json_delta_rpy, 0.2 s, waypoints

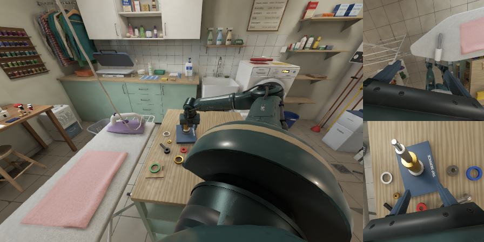R 357 -618 117, 19 -32 -93, -85 -53 1, 67. L 436 322 427, 0 0 -100, 0 -100 0, 110. Base. Head -58 33. Camera 76 -75 568, 44 -71 -55, -85 -53 0

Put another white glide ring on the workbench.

{"right": {"position": {"x": 24.7, "y": -0.9, "z": 3.8}, "rotation": {"roll": -13.5, "pitch": -7.9, "yaw": -13.3}}, "left": {"position": {"x": 0.2, "y": -0.2, "z": 0.0}}}
